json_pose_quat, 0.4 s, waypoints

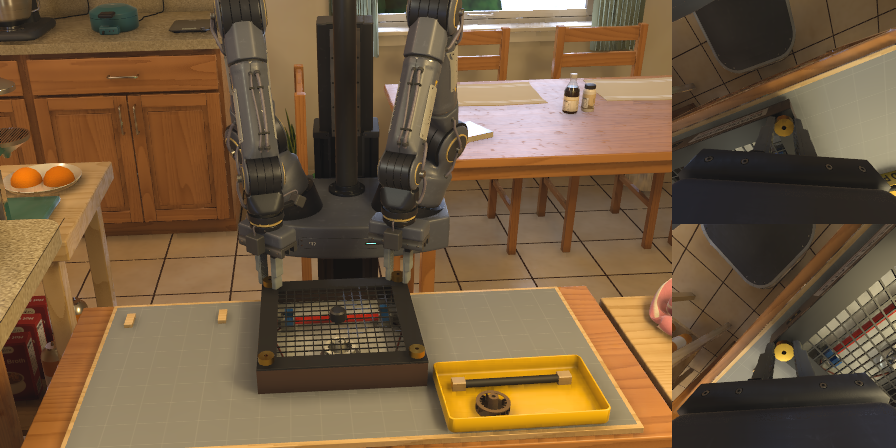R 365 -155 828, -1 0 -100, 60 80 0, 25. L 351 100 828, 0 0 -100, 39 92 0, 25. Base. Camera 1688 1 1592, -90 -2 -44, -1 100 -2
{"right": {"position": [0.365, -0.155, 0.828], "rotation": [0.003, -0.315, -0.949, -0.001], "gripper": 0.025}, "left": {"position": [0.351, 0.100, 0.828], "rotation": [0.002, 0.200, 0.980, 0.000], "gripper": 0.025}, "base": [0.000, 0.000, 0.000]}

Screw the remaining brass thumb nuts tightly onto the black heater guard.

{"right": {"position": [0.366, -0.155, 0.828], "rotation": [0.001, -0.715, -0.699, 0.002], "gripper": 0.000}, "left": {"position": [0.350, 0.100, 0.828], "rotation": [0.001, 0.614, 0.789, -0.001], "gripper": 0.000}}
